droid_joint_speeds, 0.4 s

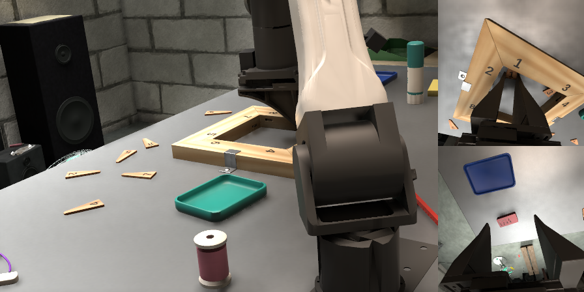R joints 0 27 69 85 89 1, 399 -297 927, -4 1 -100, 2 100 1, 75. L joints 50 32 87 61 89 67, 277 -23 817, -1 -1 -100, -29 96 -1, 19. Camera -126 688 1079, 59 -74 -32, -80 -60 -10

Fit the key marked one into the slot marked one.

[0.00, 0.00, 0.00, 0.00, 0.00, 0.00, 0.00, 0.00, 0.01, -0.02, 0.01, 0.00, -0.01, 0.55]
